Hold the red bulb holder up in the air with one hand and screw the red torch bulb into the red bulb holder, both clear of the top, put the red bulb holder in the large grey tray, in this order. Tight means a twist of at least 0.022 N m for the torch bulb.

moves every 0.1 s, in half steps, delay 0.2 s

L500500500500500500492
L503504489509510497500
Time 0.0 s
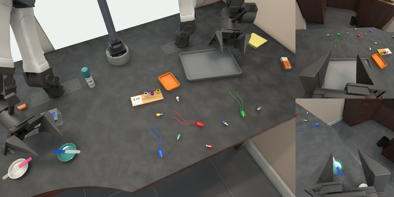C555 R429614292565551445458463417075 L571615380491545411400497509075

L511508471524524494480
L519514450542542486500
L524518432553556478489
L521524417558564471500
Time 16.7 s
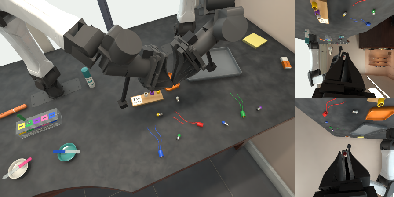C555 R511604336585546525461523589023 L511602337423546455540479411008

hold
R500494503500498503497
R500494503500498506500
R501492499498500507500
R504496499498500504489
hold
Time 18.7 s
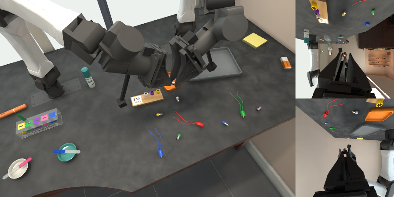C555 R510603335583550525458526587009 L513603337425547454543481412026

R462476486420452479500 L536558489564438492503
R466478490410446477500 L534556487565428491500
R469478496412446478500 L532552487563424491500
R470480500417448479500 L529548487557420491500
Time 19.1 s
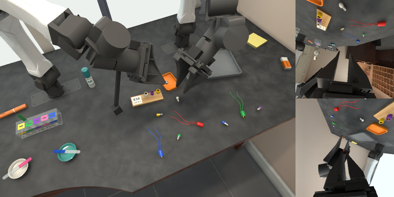C555 R504599333582551524445563555009 L518613336443566452569508428029

R473482503428456482500 L529544487551416488500
R479486506443464485500 L527542485546412487500
R484490507461474490500 L528538483539408483503
R490494504477486496500 L528536480532406481500
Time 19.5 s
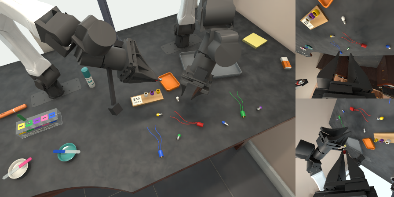C555 R500595333582552524445583507009 L523620334471584455595519474029

L528532477522404480500
L528530474514404476500
L529530470504404472500
R497502500500500500500 L530530464494406470500
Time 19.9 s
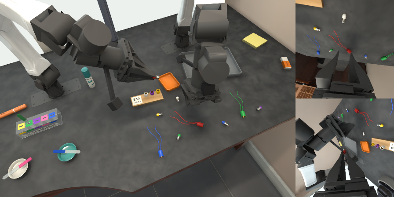C555 R499595334581553524446584495009 L528626330505592462595507531032

L533532462484408468500
L534532460477414467500
L531528463474426469500
L524524467475444474500
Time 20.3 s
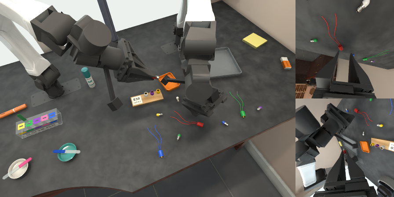C555 R499595333581553524446584496009 L534632324541586469565496576032

L516516477479462481500
L509508486
hold
hold
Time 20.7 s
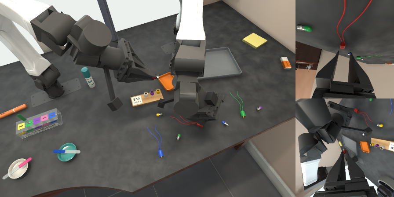C555 R499595333581553524446584496009 L537635320559576473542500591032

hold
L489512497496498501500
L482524498490498504500
L483534499490498504500
L490536504
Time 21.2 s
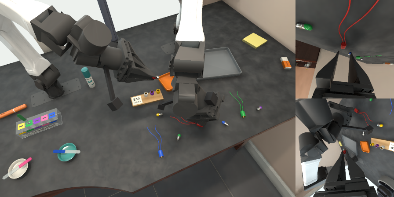C555 R499595334581553524446584496009 L536635320559576472541502591032

L496522501
L497512500
hold
hold
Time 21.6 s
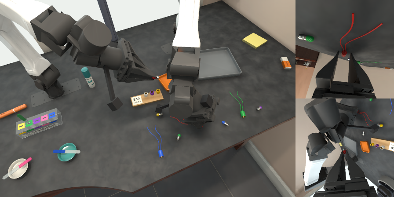C555 R499595334581553524446584496009 L535640320558575470540506591032

L496504498
L494502497501500499477
hold
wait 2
L497496497
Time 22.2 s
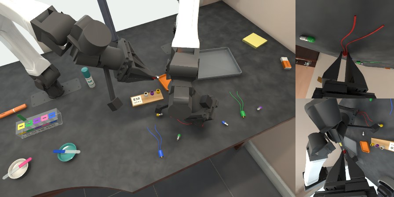C555 R499595333581553524446584496009 L534640320558575470540505591013

L497464497500500500496
L496432498501502501504
L490412507505520512500
L480406516510544526500
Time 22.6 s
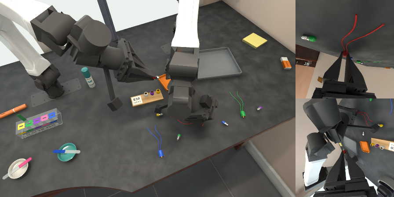C555 R499595334581553524446584496009 L534637319559575470540505591013

L472418523509568536500
L472430523504582537500
L472446526495590532500
L474458527488594525500
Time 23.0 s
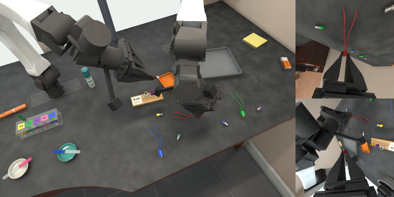C555 R499595333581553524446584496009 L531623322538584462562508578013

L476462525477596519500
L479462522468594513500
L481464521459590506500
L482468519452588501500
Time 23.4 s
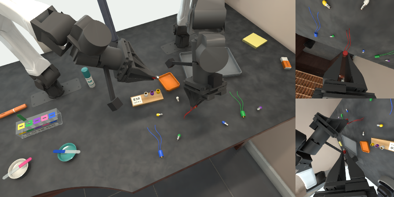C555 R499595333581553524446584496009 L527616326498584445592523533013

L484474521444584495500
L485478522439580491500
L485480525434576488500
L483480526431572485500
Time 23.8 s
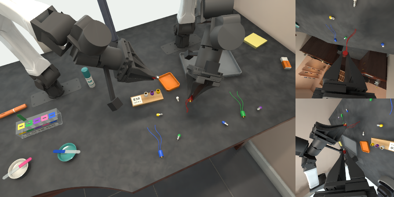C555 R499595333581553524446584496009 L524611330466566433594525477013

L483478529427568483500
R500500500 L482478533424564480500
R513506505 L482476536423558479500
R527514505 L480476537427552480500
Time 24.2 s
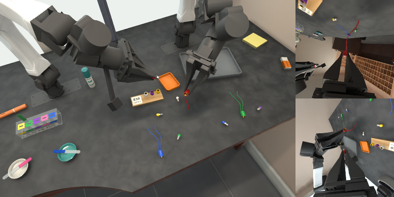C555 R499595334581553524446584495009 L521608334441542431576498435013

R536518510 L475474526444538484500
R535520511 L470474514462526489500
R524510508 L480480505479512495500
L487490504
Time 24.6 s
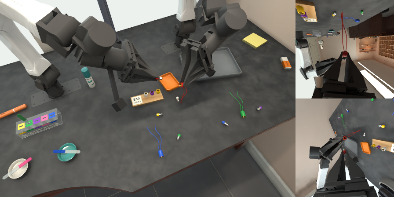C555 R503597335581553524446584496009 L517604339426523437553464424013

R508496500
hold
hold
hold
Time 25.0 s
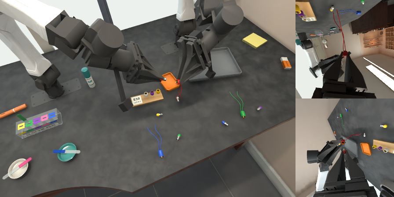C555 R505599336581554524446584496009 L516602339424521438550458424013

hold
hold
hold
hold
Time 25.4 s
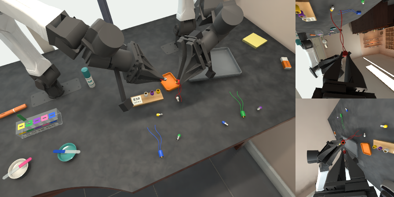C555 R505599336581554524446584496009 L516602339424521438550458424013

L496498501
hold
hold
hold
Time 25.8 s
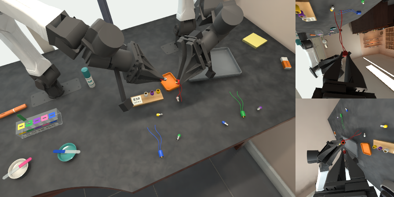C555 R505599336581554524446584496009 L515602339424521438550458424013

hold
hold
hold
hold
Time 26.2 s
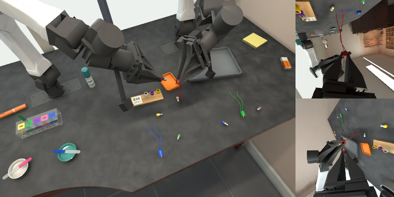C555 R505599336581554524446584496009 L515602339424521438550458424013

R518500499
R530506500497502497500
R535510500
R534510501
R528504501
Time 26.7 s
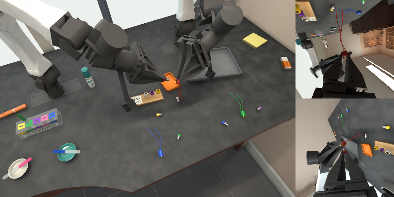C555 R508600336581553523446584495009 L515602339424521438550458424013

R523502501
hold
hold
hold
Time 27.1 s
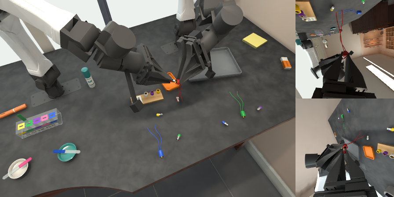C555 R512601336581553523446584495009 L515602339424521438550458424013

R507502499503498500500
R507506499504494502500
R508508503504492502500
R507506502
R508504500
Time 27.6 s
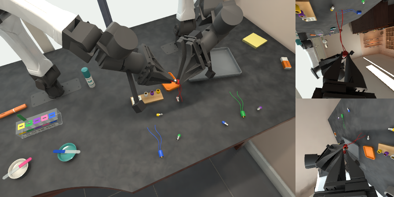C555 R513602336581553526446584495009 L515602340424521438550458424013

R507504499507502502500
R506504500542524513500
R507504504580548524500
R506504500608568534500
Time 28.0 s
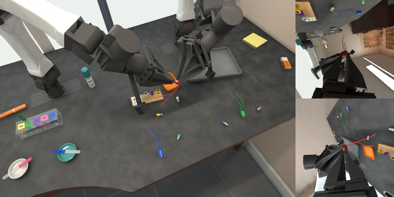C555 R513602336580553527445584498009 L516602339425521438551458425013

R506504500617576538500
R504504504622576537500
R504504504622576537500
R503504503622576537500
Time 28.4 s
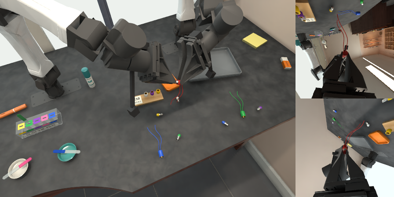C555 R514603336581552527445553564009 L516602339425521437551458425013

R503504503623576538500
R503504503622576537500
R504502502622576537500
R501506501623576538500
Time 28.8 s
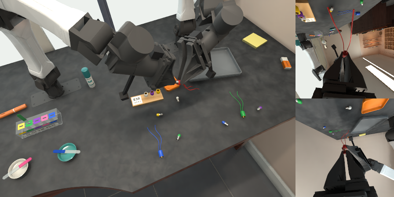C555 R514603336582551526480483597009 L516602339425521437551458425013

R498508504623576538500
R497508503625576537500
R497506503625576537500
R497504503625576537500
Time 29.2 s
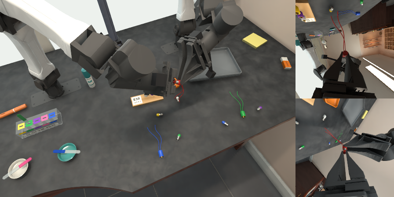C555 R514603336583551523530425559009 L516602339425521437551458425013

R497502503625576537500
R497502506625576537500
R497502508618572535500
R496502504584550526500
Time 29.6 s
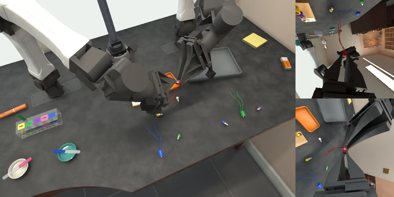C555 R515603336583552522556420478009 L516602339425521437551458425013

hold
R497502503515508505500
hold
hold
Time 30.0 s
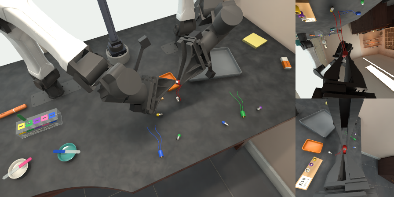C555 R514603336582553523552449432009 L516602339425521437551458425013

hold
hold
hold
hold
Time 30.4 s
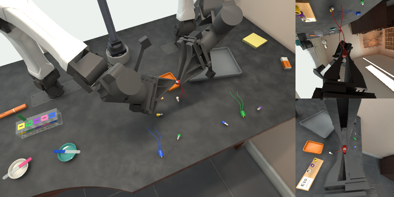C555 R515603336582553523552449431009 L516602339425521437551458425013

hold
hold
hold
hold
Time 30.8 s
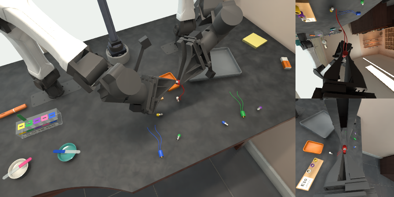C555 R515603336582553523552449431009 L516602339425521437551458425013

hold
hold
hold
hold
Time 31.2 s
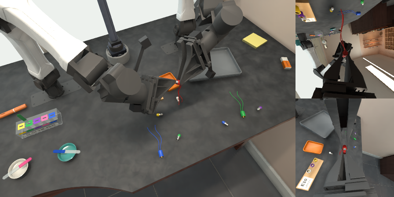C555 R515603336582553523552449431009 L516602339425521437551458425013

hold
hold
hold
hold
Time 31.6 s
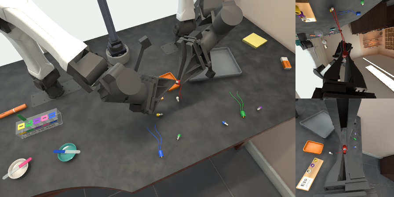C555 R515603336582553523552449431009 L516602339425521437551458425013

hold
hold
hold
hold
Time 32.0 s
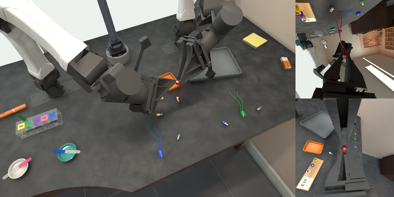C555 R514603336582553523552449431009 L516602339425521437551458425013

hold
hold
hold
hold
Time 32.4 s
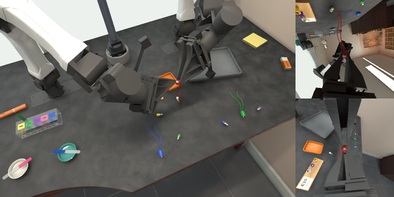C555 R514603336582553523552449431009 L516603339425521437551458425013

hold
hold
hold
hold
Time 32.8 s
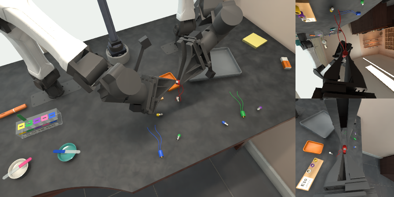C555 R514603336582553523552449431009 L516603339425521437551458425013

hold
R497500503501500501519
hold
hold
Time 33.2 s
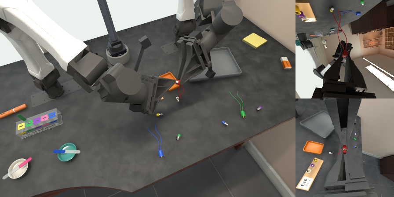C555 R514603336582553523552449431009 L516603339425521437551458425013

R498498504500500500500
R499498501479486492500
R500498497441460481500
R503496500406436470500
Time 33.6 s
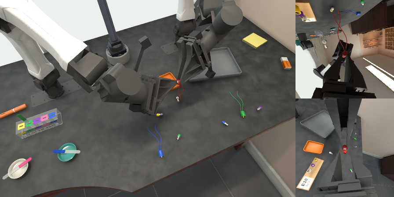C555 R514603336582553523552449432028 L516602339425521437551458425013

R504496499387424463500
R503500500381422463500
R500504497380422465500
R500502497380422465500
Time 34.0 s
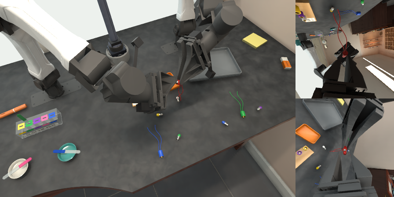C555 R515602337582552525555417489028 L516602339425521437551458425013

R500496500378422463500
R500498503378422463500
R497502503380422465500
R496500501380422465500
